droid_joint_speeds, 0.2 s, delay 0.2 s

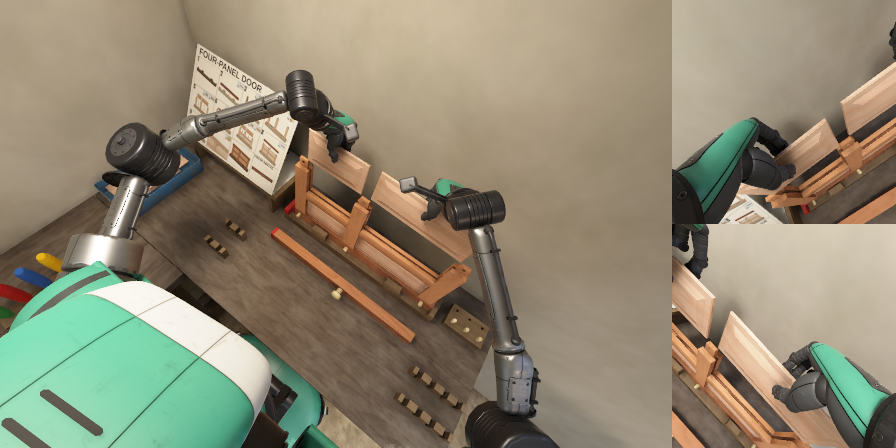R joints 109 42 -79 89 81 -77 35, 576 -130 424, 2 4 -100, 97 25 3, 7, tips 19 38 124, 21 63 125, 2 58 123, -10 40 66, -21 39 60. L joints 105 37 -73 85 75 -85 43, 579 119 425, -3 -6 -100, -99 11 3, 9, tips 16 -35 125, 21 -60 125, 4 -58 124, -10 -40 61, -21 -40 55. Torso joints 307. Base. Camera 139 -117 964, 45 21 -87, 59 -80 12

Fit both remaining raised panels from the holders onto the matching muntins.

[-0.06, 0.08, -0.01, 0.08, -0.03, 0.05, 0.00, 1.00, 0.000, 0.000, 0.000, 0.000, 0.000, 0.000, 0.000, 0.000, 0.000, 0.000, 0.000, 0.000, 0.000, 0.000, 0.000, -0.06, 0.06, 0.01, 0.08, -0.01, 0.07, 0.05, 1.00, 0.000, 0.000, 0.000, 0.000, 0.000, 0.000, 0.000, 0.000, 0.000, 0.000, 0.000, 0.000, 0.000, 0.000, 0.000, 0.000, 0.000, 0.000, 0.00]
